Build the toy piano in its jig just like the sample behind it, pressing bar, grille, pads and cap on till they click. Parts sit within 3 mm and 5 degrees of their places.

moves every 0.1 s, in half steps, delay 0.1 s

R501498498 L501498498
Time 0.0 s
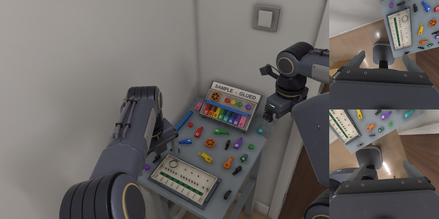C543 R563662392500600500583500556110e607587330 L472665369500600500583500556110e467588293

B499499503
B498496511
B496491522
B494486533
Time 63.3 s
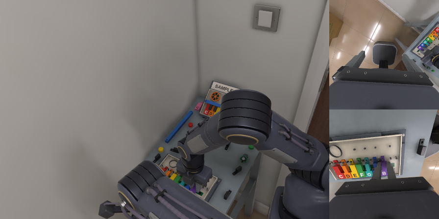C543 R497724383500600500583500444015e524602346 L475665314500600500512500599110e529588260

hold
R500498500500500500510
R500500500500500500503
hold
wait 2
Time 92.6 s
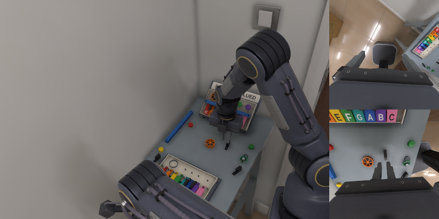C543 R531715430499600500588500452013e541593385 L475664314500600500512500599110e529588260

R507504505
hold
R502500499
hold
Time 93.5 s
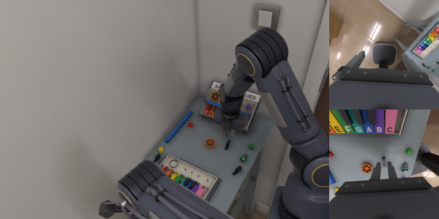C543 R534717432500600500588500452019e541594389 L475665314500600500512500599110e529588260

R501522497
R503522496
R501518497
R502514499
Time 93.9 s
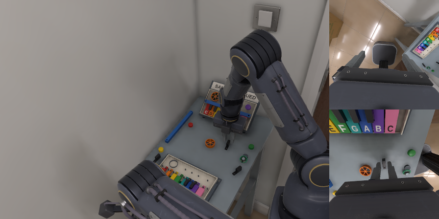C543 R534723432500600500587500451019e538597392 L475665314500600500512500599110e529588260

R502506499500500500500
hold
hold
hold
hold
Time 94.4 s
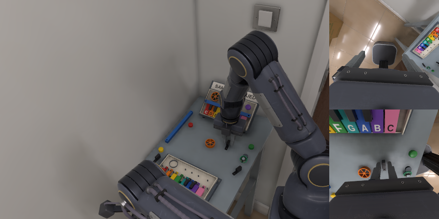C543 R533724432500600500587500451019e537598393 L475665314500600500512500599110e529588260

R501498497
hold
hold
R501498497500500500481
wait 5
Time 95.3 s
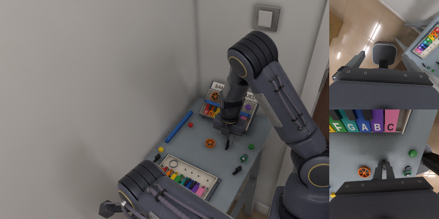C543 R533724432500600500587500451010e537598393 L475665314500600500512500599110e529588260

hold
R502492499
R502480499
R499466498500498500500
R498458496500494500500
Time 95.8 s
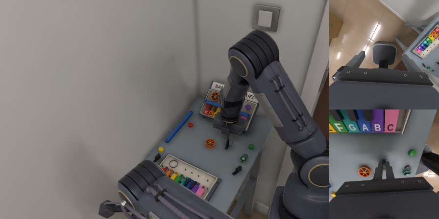C543 R533722432500600500587500451009e538597392 L475665314500600500512500599110e529588260

R489462490500478500500
R476472478500458500500
R464486466500434500500
R452494456500412500500
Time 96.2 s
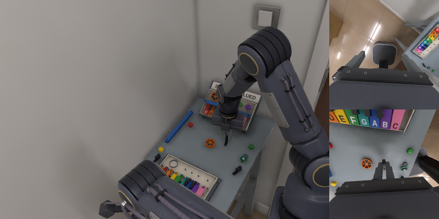C543 R531715430500600500594500466009e542592387 L475665314500600500512500599110e529588260

R446498453500402500500
R445498451500400500500
R444498452501398502500e497498493
R445498451499398503500
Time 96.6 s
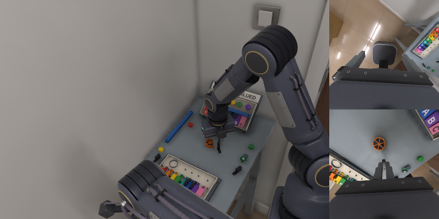C543 R518715420501600500592499540009e544591384 L475665314500600500512500599110e529588260

R443498450498396501500
R443498450500396500500
R445500451500398500500
R445498451500398500500
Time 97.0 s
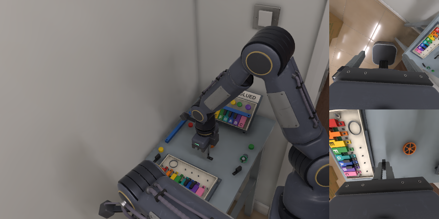C543 R506715410500600500541500591009e542591384 L475665314500600500512500599110e529588260

R445498451498396501500
R443498450499398503500
R445500451499398503500
R446498453500400500500
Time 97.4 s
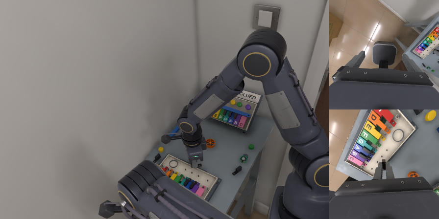C543 R496715401500600500476500597009e540593385 L475665314500600500512500599110e529588260

R453500458500412500500
R462504467500432500500
R478508477501456502500
R489508487501478502500e486508493
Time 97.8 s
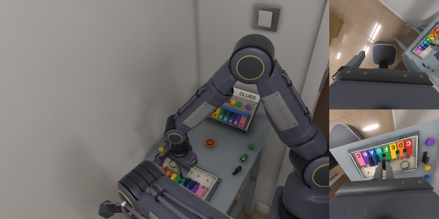C543 R486715392501600500424501565009e535596386 L475665314500600500512500599110e529588260

R497506495
R502502499498498501500
hold
R502498499500500500500
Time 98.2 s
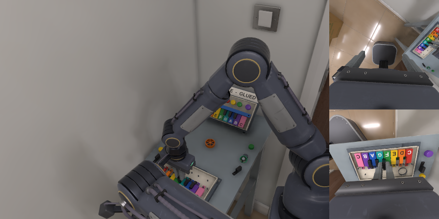C543 R484717391500600500417500556009e534597386 L475665314500600500512500599110e529588260

hold
hold
R503502501
R503506501
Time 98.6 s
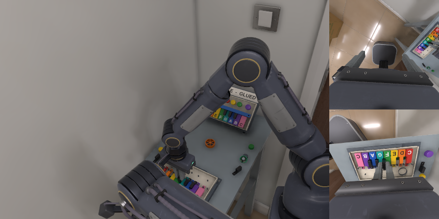C543 R484717391500600500417500556009e534597386 L475665314500600500512500599110e529588260

R503508501
R502510499
R502510499
R502512499
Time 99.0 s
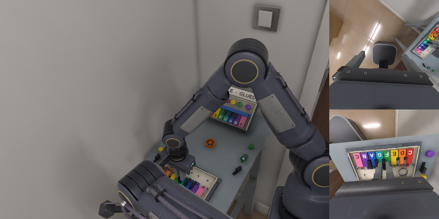C543 R484719391500600500417500556009e532598386 L475665314500600500512500599110e529588260

R501510497
R499510498
R499508498
R502504499
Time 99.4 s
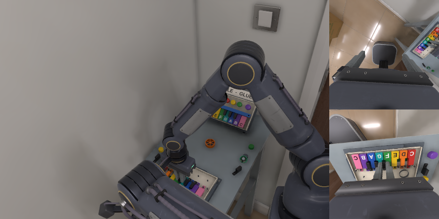C543 R484721391500600500417500556009e531599386 L475665314500600500512500599110e529588260

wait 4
R502500499
hold
hold
R502500499500500500510
R502500499500500500504
hold
hold
hold
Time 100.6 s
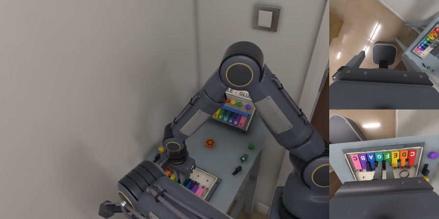C543 R484722391500600500417500556012e530600386 L475665314500600500512500599110e529588260

hold
R502494499
R502484499
R504472498
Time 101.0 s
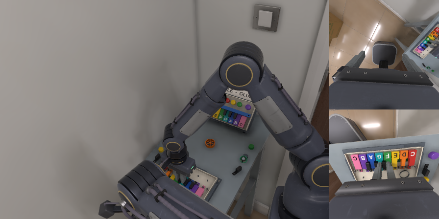C543 R484722391500600500417500556013e530600386 L475665314500600500512500599110e529588260

R506464499500502500500
R520468504502504499500
R544480508502508499500
R574490511500514500500
